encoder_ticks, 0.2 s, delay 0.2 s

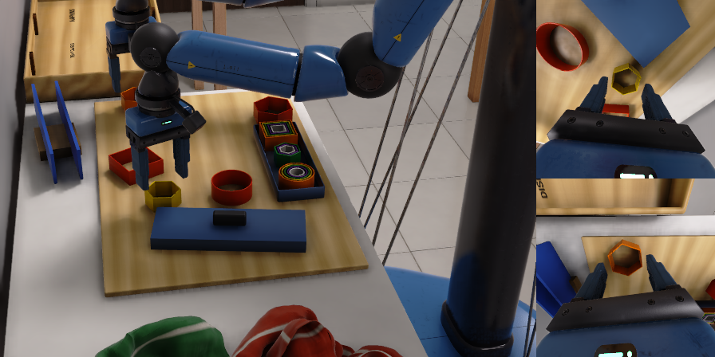R joints 6 20 78 0 -98 -106, 556 -266 794, 0 0 -100, -98 -18 0, 70. L joints -16 19 79 0 -98 -52, 538 88 795, 0 0 -100, 92 38 0, 61. Torso joints 673. Base. Camera 611 1307 1550, -17 -83 -53, -98 19 2
2116,2278,2935,2046,929,838,70,1870,2268,2951,2048,928,1459,61,673,0,0,2048

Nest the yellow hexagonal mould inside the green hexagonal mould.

2116,2278,2934,2046,929,838,70,1870,2267,2930,2048,950,1459,61,673,0,0,2048
